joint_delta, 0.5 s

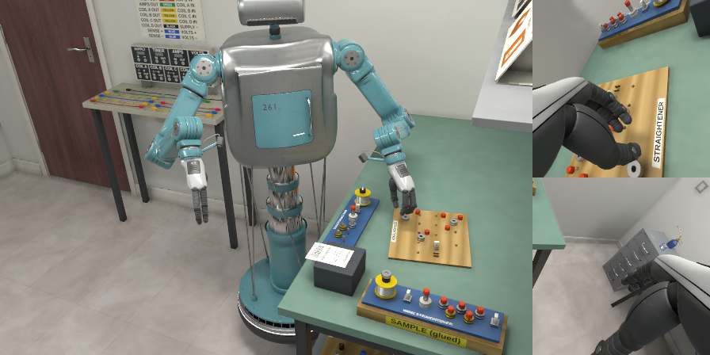R joints 31 35 -13 118 30 -96 26, 492 -283 1021, 0 0 -100, 100 0 0, 96, tips 15 -12 123, 21 106 124, 4 106 125. L joints 8 36 -15 121 11 -83 45, 436 307 897, 0 -1 -100, -95 -31 0, 26, tips 15 -27 124, 24 -68 125, 6 -68 126. Torso joints 370. Base. Camera 1696 -190 1778, -87 6 -49, 12 99 -7

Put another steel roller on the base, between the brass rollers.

R500500500499500500500500 L469592621376628623425501t500500500i500500500m500500500 B500500500
